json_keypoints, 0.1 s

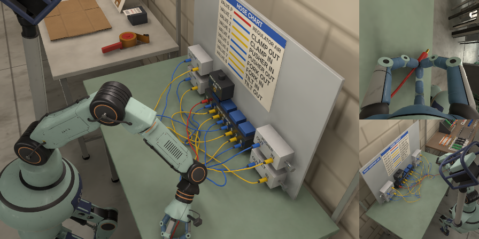R 416 -278 23, -33 -63 -70, -93 8 36, 6, tips 0 -11 132, 10 6 131, -9 6 133. Base. Camera 447 -811 1105, 1 72 -70, 100 -2 0
{"arm": {"points": [455.1, -202.1, 106.9, 427.9, -279.3, 18.2, 403.5, -277.2, 27.7], "thumb": [0.0, -10.6, 132.1], "index": [10.1, 5.7, 130.9], "middle": [-9.3, 6.4, 132.6]}, "base": [0.0, 0.0, 0.000]}

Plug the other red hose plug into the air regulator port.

{"arm": {"points": [467.0, -189.0, 121.4, 436.0, -268.5, 36.4, 417.6, -266.8, 44.0], "thumb": [0.0, -5.5, 129.1], "index": [4.6, 2.8, 128.1], "middle": [-2.6, 1.5, 127.5]}}
